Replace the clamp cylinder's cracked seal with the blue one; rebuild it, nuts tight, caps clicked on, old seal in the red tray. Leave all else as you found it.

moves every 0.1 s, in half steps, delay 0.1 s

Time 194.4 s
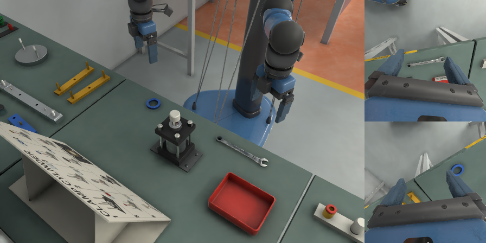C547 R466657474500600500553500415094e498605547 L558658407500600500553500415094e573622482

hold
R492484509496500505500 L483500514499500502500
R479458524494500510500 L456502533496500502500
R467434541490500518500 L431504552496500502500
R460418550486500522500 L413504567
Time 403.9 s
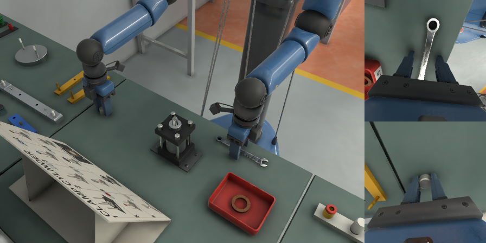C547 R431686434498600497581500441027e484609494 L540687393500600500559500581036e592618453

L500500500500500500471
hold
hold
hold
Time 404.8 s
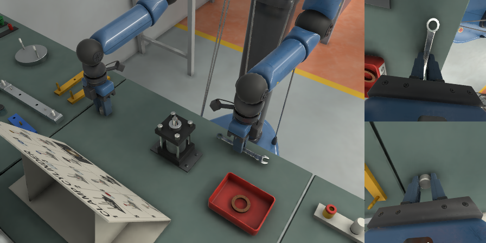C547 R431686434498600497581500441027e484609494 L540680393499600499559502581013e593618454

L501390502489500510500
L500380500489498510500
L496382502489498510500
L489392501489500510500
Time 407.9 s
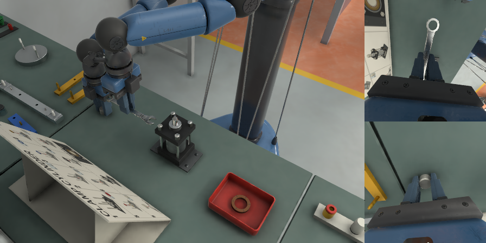C547 R431686434498600497581500441027e484609494 L460652403500600500556500583013e533587433

L503508501
L503518501
L503522501
L504518498
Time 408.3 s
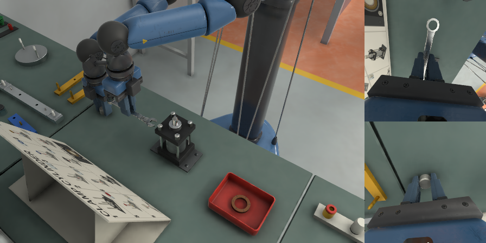C547 R431686434498600497581500441027e484609494 L460656403500600500556499583013e533587433

L511510499
L517502498
L512500496
L503498489500496500500
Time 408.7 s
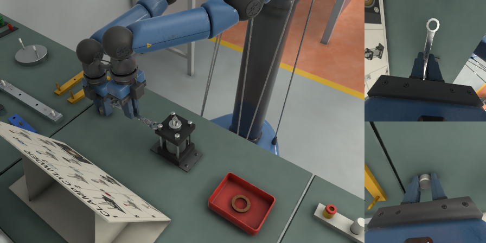C547 R431686434498600497581500441027e484609494 L463657402500600500557500582013e536589433

L497500477500474500500
L495500464499458498500
L500500473499470498500
L501498488498488501500
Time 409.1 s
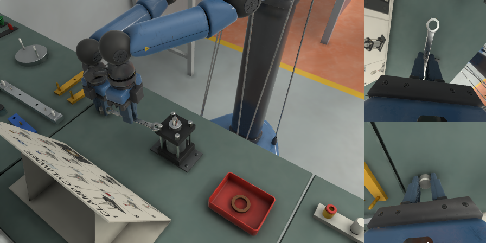C547 R431686434498600497581500441027e484609494 L462657397501600501537499593013e533585430

hold
hold
L506498499
L511498503500506500500
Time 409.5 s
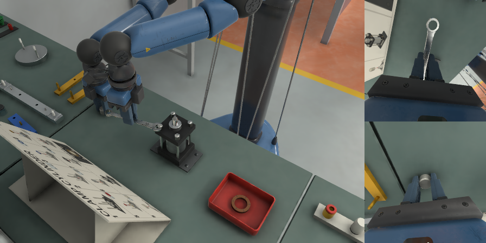C547 R431686434498600497581500441027e484609494 L462657397500600500536500593013e534586430

L515498517500524500500
L519500528500544500500
L525500535499554498500
L529500535499556498500
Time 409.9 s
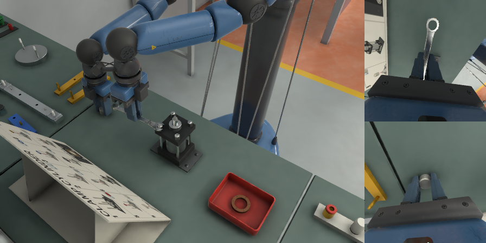C547 R431686434498600497581500441027e484609494 L466657402499600499560501580013e539593434

L533500533501554497500
L537500528501554497500
L541500526501554497500
L543502523503554496500
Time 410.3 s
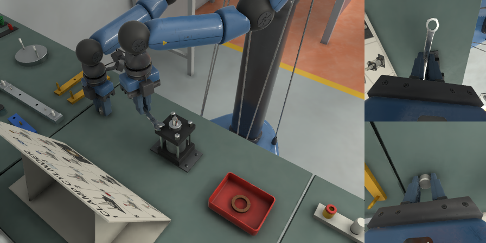C547 R431686434498600497581500441027e484609494 L472657408499600499587502549013e547600438

L548502518503554496500
L549502513501554497500
L552502509500554496500
L554502504502554495500
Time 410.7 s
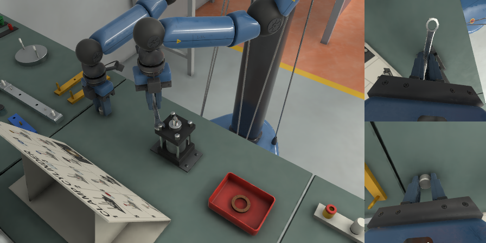C547 R431686434498600497581500441027e484609494 L480657411498600499599502511013e555606441

L555502497501554493500
L553502493499550494500
L539502493499532494500
L526502493
